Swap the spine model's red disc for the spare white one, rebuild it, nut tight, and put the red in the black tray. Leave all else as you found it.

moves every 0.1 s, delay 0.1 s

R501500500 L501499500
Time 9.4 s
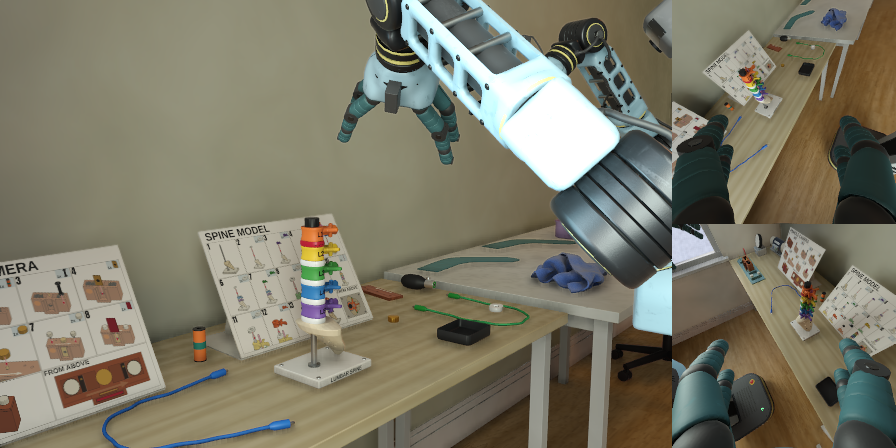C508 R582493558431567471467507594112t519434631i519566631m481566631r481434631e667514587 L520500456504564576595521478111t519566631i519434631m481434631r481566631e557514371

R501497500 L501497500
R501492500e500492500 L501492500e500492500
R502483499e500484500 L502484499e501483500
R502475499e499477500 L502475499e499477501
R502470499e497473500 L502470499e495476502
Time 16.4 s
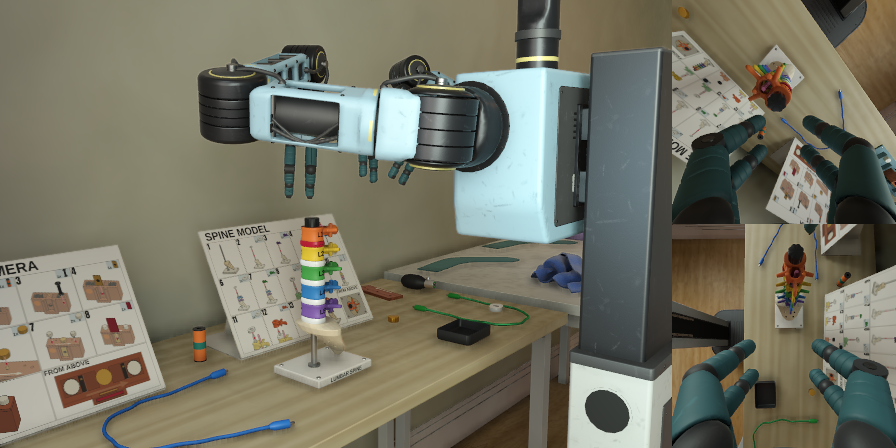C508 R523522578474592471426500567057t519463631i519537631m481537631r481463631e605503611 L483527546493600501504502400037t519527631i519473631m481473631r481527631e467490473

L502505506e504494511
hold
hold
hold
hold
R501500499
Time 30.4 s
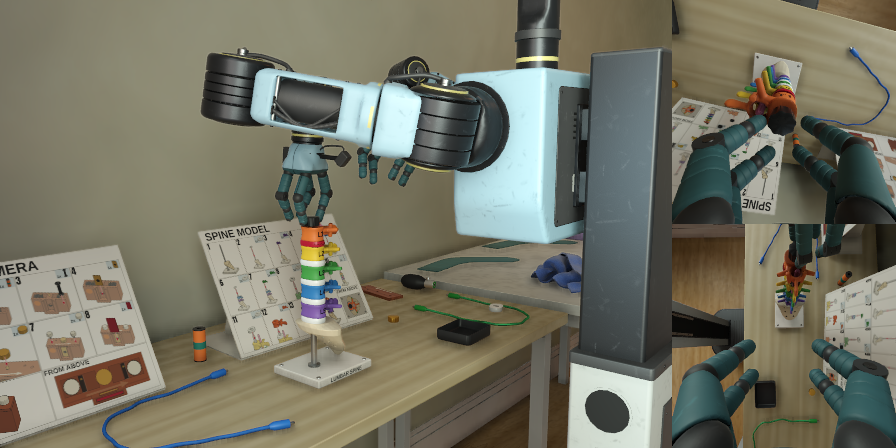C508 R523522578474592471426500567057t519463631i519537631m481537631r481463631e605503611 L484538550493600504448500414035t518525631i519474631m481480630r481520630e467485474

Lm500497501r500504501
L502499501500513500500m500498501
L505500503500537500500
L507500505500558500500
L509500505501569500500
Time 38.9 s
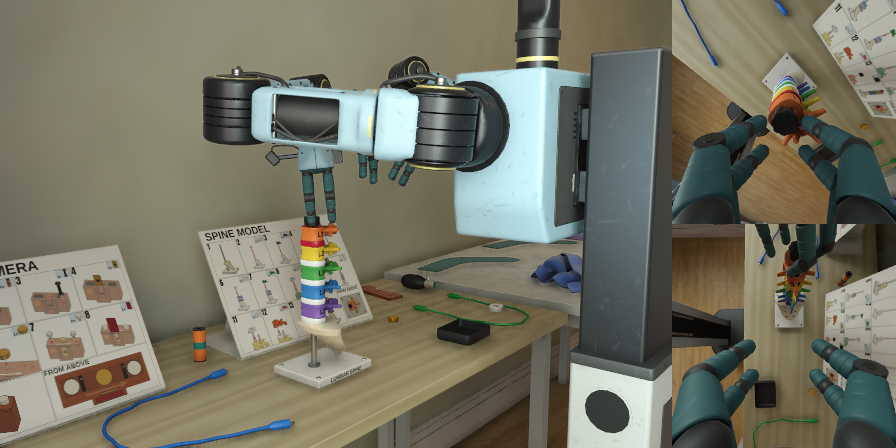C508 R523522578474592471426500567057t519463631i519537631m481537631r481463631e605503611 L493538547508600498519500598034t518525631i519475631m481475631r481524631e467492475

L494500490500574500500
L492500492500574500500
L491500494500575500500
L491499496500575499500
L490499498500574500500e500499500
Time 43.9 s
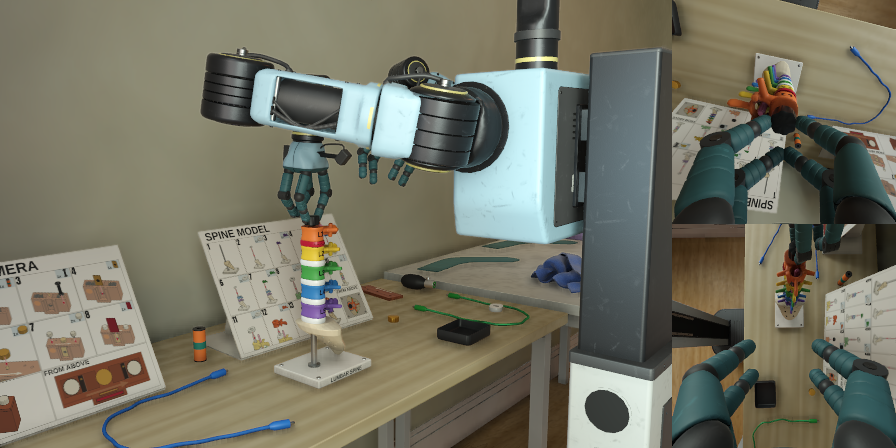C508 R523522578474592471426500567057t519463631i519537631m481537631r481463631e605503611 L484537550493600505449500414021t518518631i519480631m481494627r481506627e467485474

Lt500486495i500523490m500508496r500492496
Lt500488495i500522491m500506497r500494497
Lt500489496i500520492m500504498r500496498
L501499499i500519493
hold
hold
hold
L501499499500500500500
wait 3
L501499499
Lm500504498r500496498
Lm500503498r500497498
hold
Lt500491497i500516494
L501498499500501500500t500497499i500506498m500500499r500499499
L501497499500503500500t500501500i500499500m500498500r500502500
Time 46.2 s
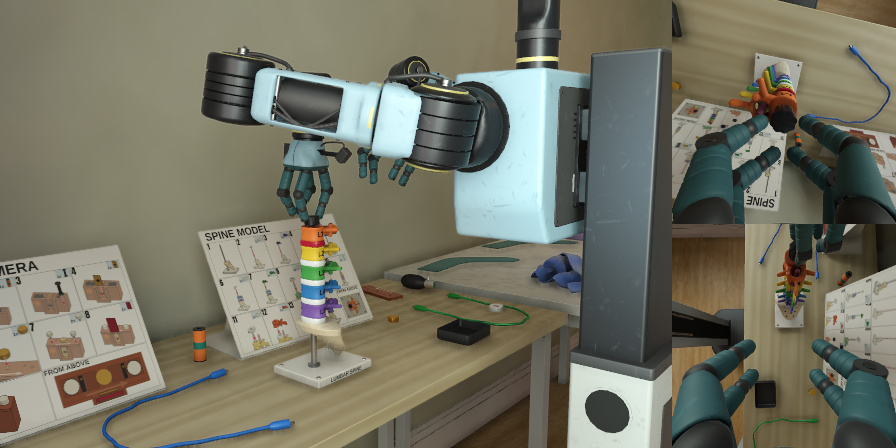C508 R524522578474592471426500567057t519463631i519537631m481537631r481463631e605503611 L484536550492600505446500416034t518525631i519474632m481485629r481515629e468484474

L501500499500503500500m500493501r500507501
L503500501500522500500m500496501r500504501
L506501504500546500500
L508501505500564500500
L510501504500571500500
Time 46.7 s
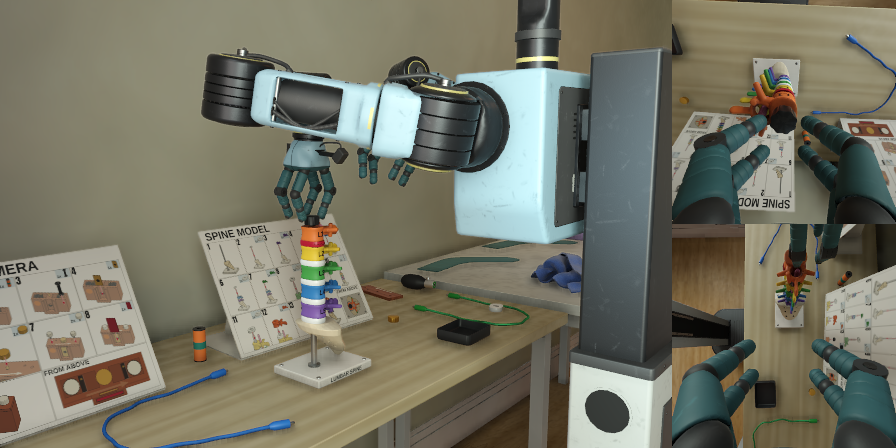C508 R523522578474592471426500567057t519463631i519537631m481537631r481463631e605503611 L486537551495600507422500438034t518525631i519474632m481476631r481524631e467486474

L511501502500573500500m500499500
L511501499500574500500r500501500
L511501497500574500500
L511500494500574500500i500501499
L509500492500574500500
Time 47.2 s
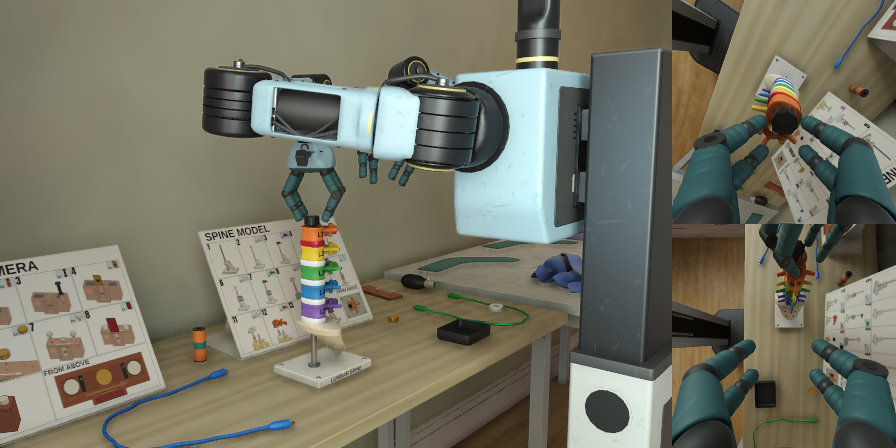C508 R523522578474592471426500567057t519463631i519537631m481537631r481463631e605503611 L490537552503600507409500541034t518525631i519475632m481475631r481525631e467490474

L508500491500574499500e500505502
L506500490500574499500e500503501
L504500489500574500500
L501500488501574500500
L499500488500574500500
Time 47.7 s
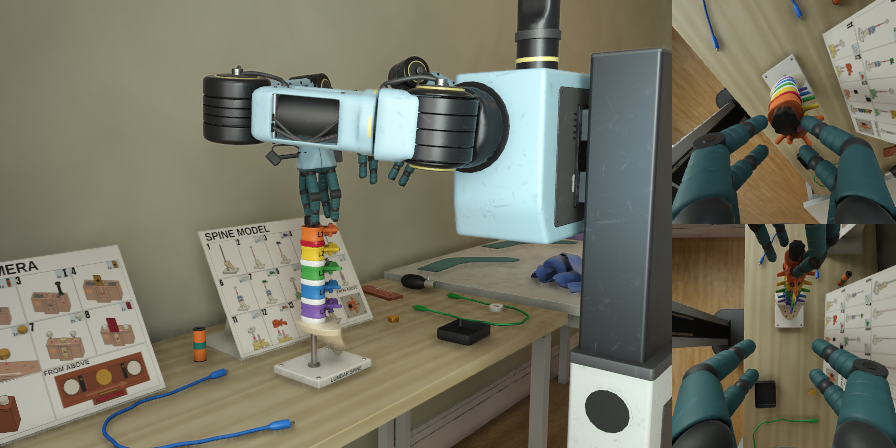C508 R523522578474592471426500567057t519463631i519537631m481537631r481463631e605503611 L493537548508600500496500600033t518525631i519476631m481475631r481525631e467492475

L496499489500574500500
L494499490500574500500
L493499492500574500500
L492500493500574500500
L491500496500574500500
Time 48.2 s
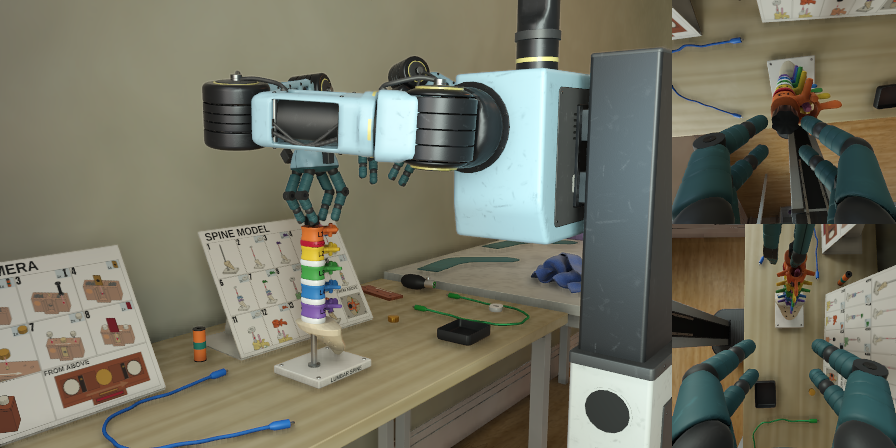C508 R523522578474592471426500567057t519463631i519537631m481537631r481463631e605503611 L490537544504600492588500548033t518525631i519476631m481475631r481525631e467493475

L490500498500573500500e500499500
L490499501500573500500e500498500
L490499503500574500500e500499500
L492500505500574500500e500501500
L493500506500574500500e500501500
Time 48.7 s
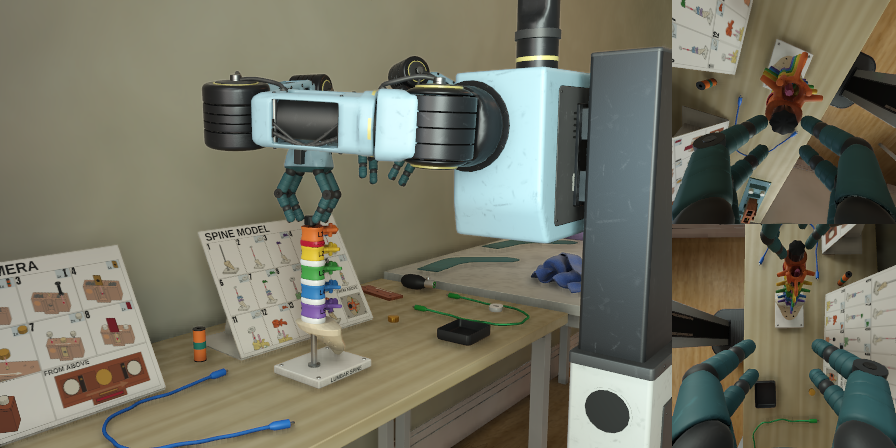C508 R523522578474592471426500567057t519463631i519537631m481537631r481463631e605503611 L486537544495600493582500443033t518525631i519476631m481475631r481525631e467493475

L495499508500574500500e500501500
L497499509500572500500t500495500i500504500m500504500r500496500e500500500
L499499508500559501500
L500499505500542501500t500495500i500504500m500504500r500496500
L501500502500523500500t500495500i500504500m500504500r500496500
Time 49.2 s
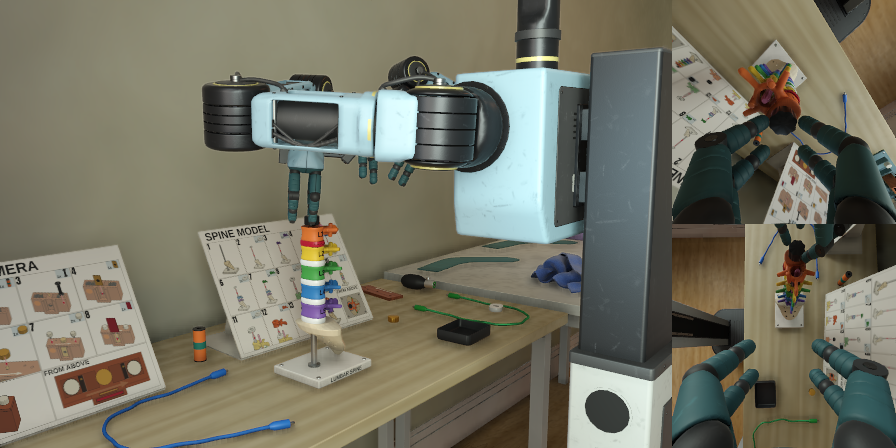C508 R523522578474592471426500567057t519463631i519537631m481537631r481463631e605503611 L484537547492600500501500400027t518521631i519478631m481477631r481523631e467493475

L501500500t501500500i500499500m500504500r500496500
L501500499500503500500t500501500m500504500r500496500
L501500499500498500500t500489496i500517494m500515495r500485495
L501500496500479500500t500477489i500534483m500530484r500470484
L501499492500456500500t500469483i500545471m500538473r500462473
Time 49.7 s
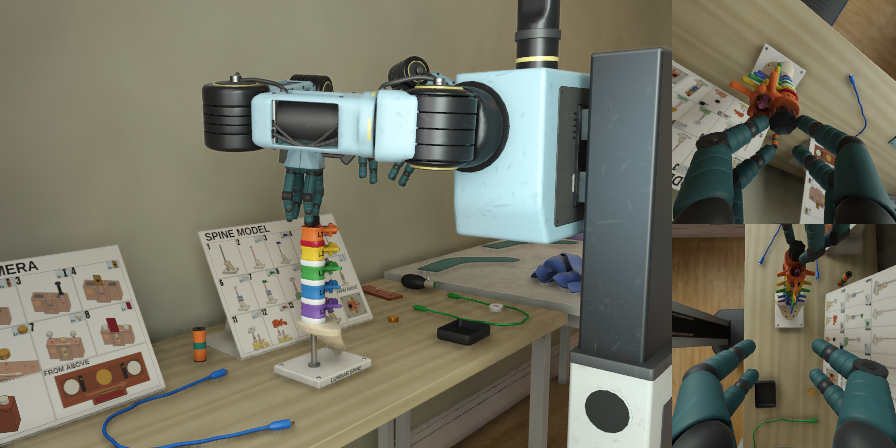C508 R523522578474592471426500567057t519463631i519537631m481537631r481463631e605503611 L484538548492600501483500401022t519518631i519480631m481489629r481511629e467493475

L502499490500439500500t500472485i500541475m500525482r500475482
L504499489500432500500t500474487i500539477m500522485r500478485
L506499490500431500500t500475488i500538478m500521486r500479486
L507499491500430500500t500476488i500537479m500520487r500480487
L508499493500430500500t500477489i500536480m500519488r500481488
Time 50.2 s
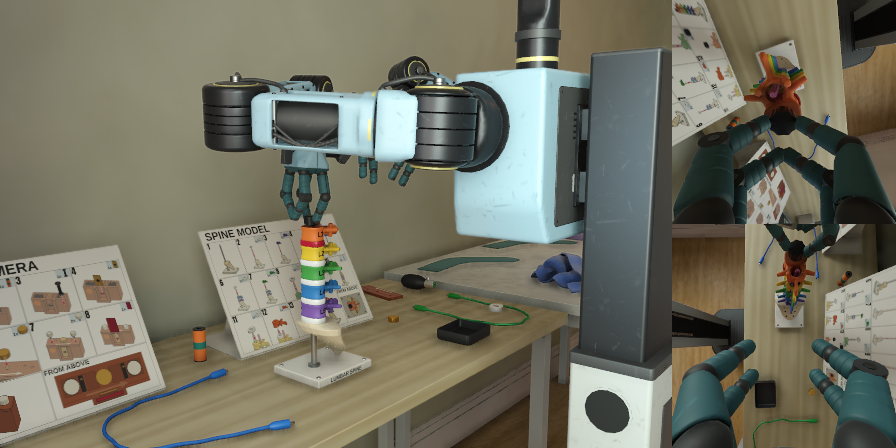C508 R524522578474592471426500567057t519463631i519537631m481537631r481463631e605503611 L485538545493600495559500420020t518517630i519480630m481495626r481505626e467494475

L509498494500429500500
L510499497499429500500
L510499498500429500500i500535481m500518489r500482489e501496502
L510499500500430500500
L509499502500430500500
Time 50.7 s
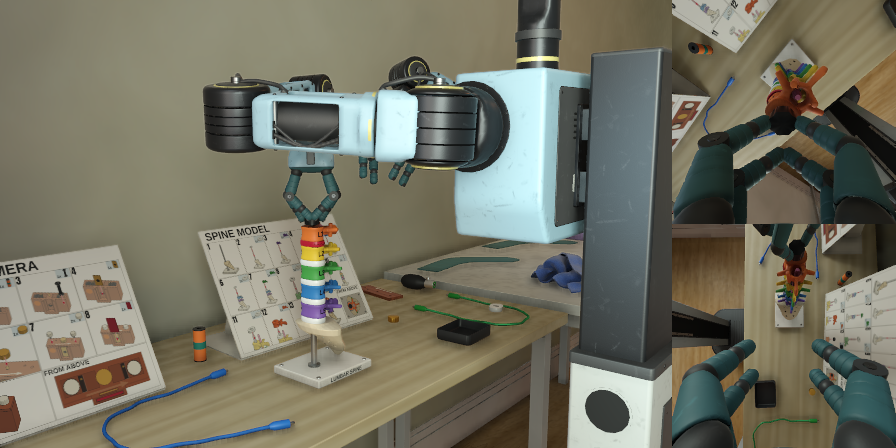C508 R524522578474592471426500567057t519463631i519537631m481537631r481463631e605503611 L489538543501600491599500512020t518517630i519480630m481495626r481505626e467494475

L508499504500430500500
R500499498 L507499505500429500500t500478490
L505499506500429500500
L503499507500429500500
L501499508500429500500i500534482m500517489r500483489
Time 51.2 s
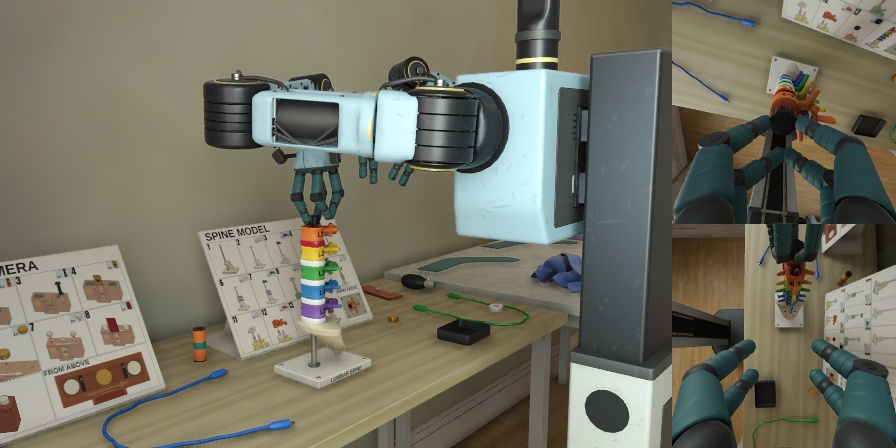C508 R523522578474592471426500567057t519463631i519537631m481537631r481463631e605503611 L493537547508600497529500596021t518518630i519481630m481495626r481505626e467492475

L499499508500429500500
L497499507500430500500e500493498
L495499506500430500500
L494499505500430500500
L493499504500429501500
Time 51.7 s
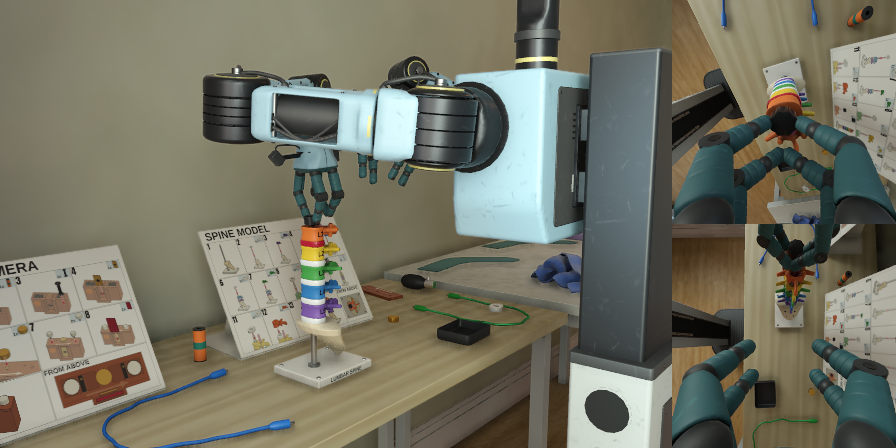C508 R523522578474592471426500567057t519463631i519537631m481537631r481463631e605503611 L491537551507600505431501572021t518518630i519481630m481495626r481505626e467490474

L492499502500429501500
L491499500500429501500
L491499498501430500500
L491499496501430500500
L492499494500430500500e502491501
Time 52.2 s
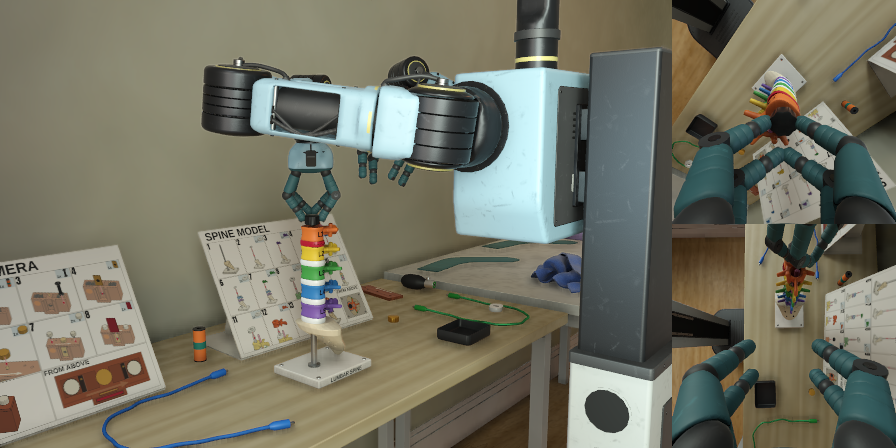C508 R523522578474592471426500567057t519463631i519537631m481537631r481463631e605503611 L487537552498600508403500476021t518518630i519481630m481495626r481505626e467488474

L493499493500432500500
L495497494500449500500
L497496495500470500500
L499496497
hold
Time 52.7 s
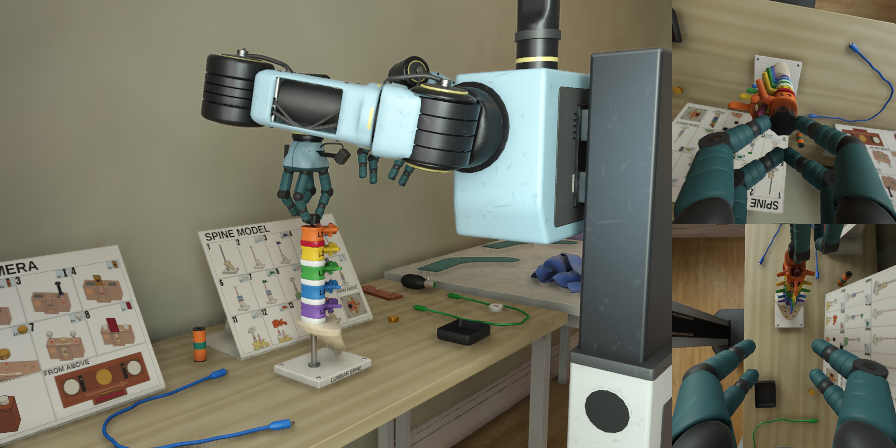C508 R523522578474592471426500567057t519463631i519537631m481537631r481463631e605503611 L484537550493600504447500415021t518518630i519481630m481495626r481505626e467485474

hold
hold
L501493499
L501486499
L500475498
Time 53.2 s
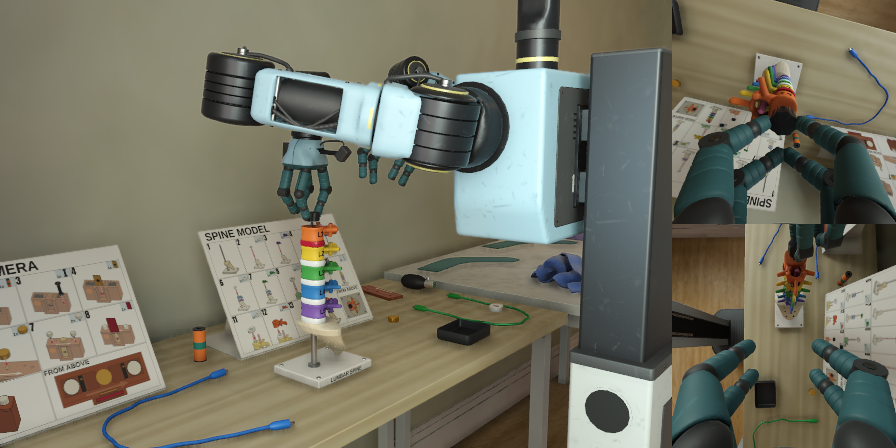C508 R523522578474592471426500567057t519463631i519537631m481537631r481463631e605503611 L484534550493600504449500414021t518518630i519481630m481495626r481505626e468484474

R499500498 L497468493
R492502491 L486471478
R482504482 L474479461
R468508469501500499500 L464488447
R455511459502500499500 L459494439
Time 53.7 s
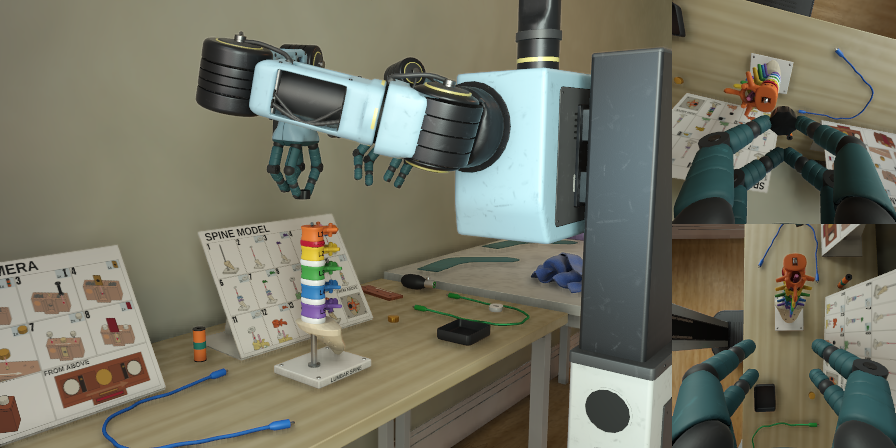C508 R518523573474592471426500567057t519463631i519537631m481537631r481463631e599503611 L477524539493600505448500414021t518518630i519481630m481495626r481505626e466482462

R447514451502500499500 L458497437
R444515448502500499500 L459498437
R445515449502500499500 L461498441
R449514452 L465498445
R459511461502500500500 L472499456
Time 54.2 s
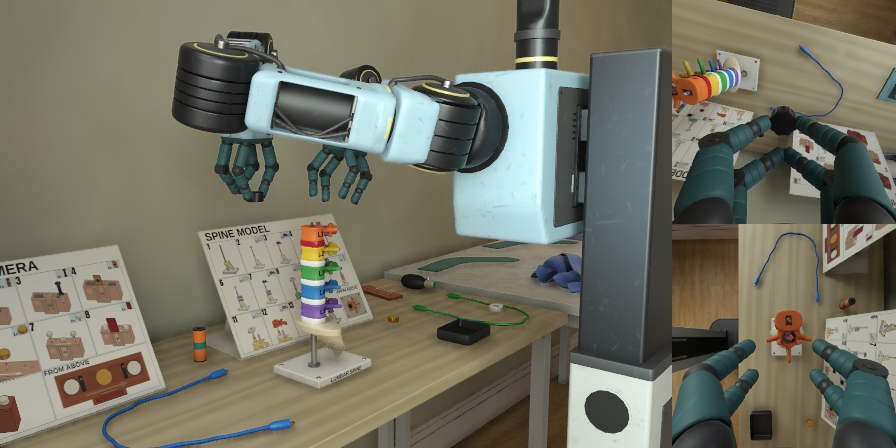C508 R497529555477594473425501567057t519463631i519537631m481537631r481463631e577503603 L460523516493600505448501414021t518518630i519481630m481495626r481505626e466486441

R470508472 L480499468
R484504485 L490499482499500501500
R494501494 L497499493
hold
hold
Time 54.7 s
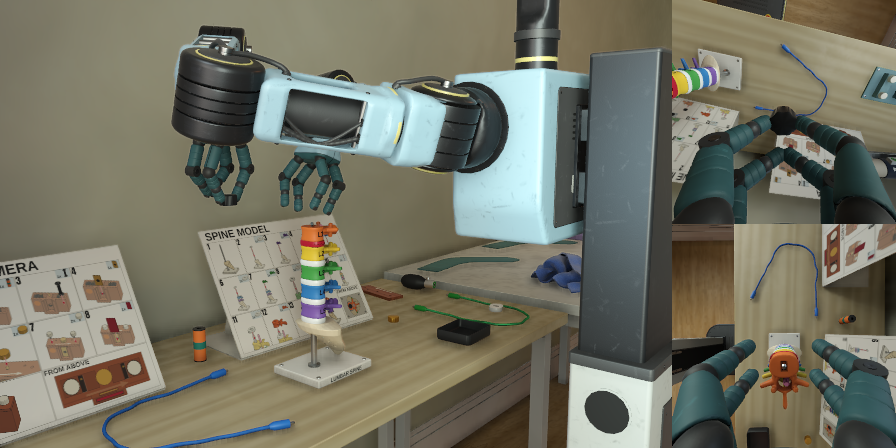C508 R486532545478594475425500567057t519463631i519537631m481537631r481463631e564502593 L453523505493600505448500414021t518518630i519481630m481495626r481505626e469489430

hold
R501500499
hold
hold
R503499500 L503499501
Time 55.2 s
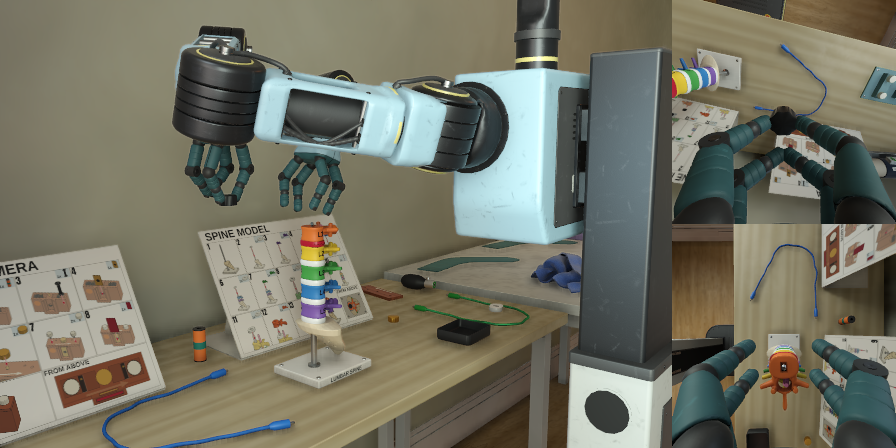C508 R486532545477594475425500567057t519463631i519537631m481537631r481463631e564502593 L453523505493600504448500414021t518518630i519481630m481495626r481505626e469489430

hold
L502499501
hold
hold
R502507500500499500500
R502514500500498500500
